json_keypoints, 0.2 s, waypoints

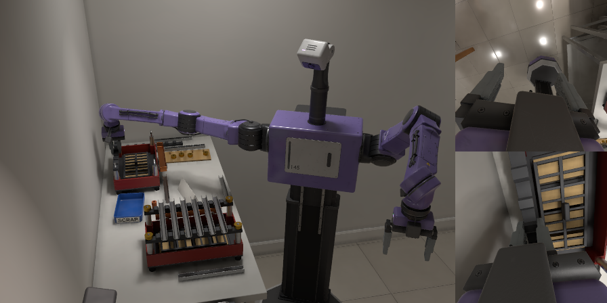R 12 -881 1021, -22 -11 -97, -44 90 0, 22. L 601 299 1163, 0 0 -100, 0 -100 0, 94. Base. Camera 1667 109 1975, -85 -24 -46, -27 96 -1
{"right": {"points": [38.6, -868.5, 1137.2, 21.0, -900.1, 1020.9, 2.4, -862.5, 1021.1]}, "left": {"points": [601.1, 298.4, 1282.6, 601.1, 241.7, 1162.5, 601.1, 355.7, 1162.7]}, "base": [0.0, 0.0, 0.000]}

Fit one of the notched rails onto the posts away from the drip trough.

{"right": {"points": [39.8, -866.6, 1138.1, 16.3, -888.5, 1022.0, 7.5, -870.6, 1022.1]}, "left": {"points": [601.2, 300.5, 1281.9, 601.1, 243.5, 1161.8, 601.1, 357.5, 1161.9]}}
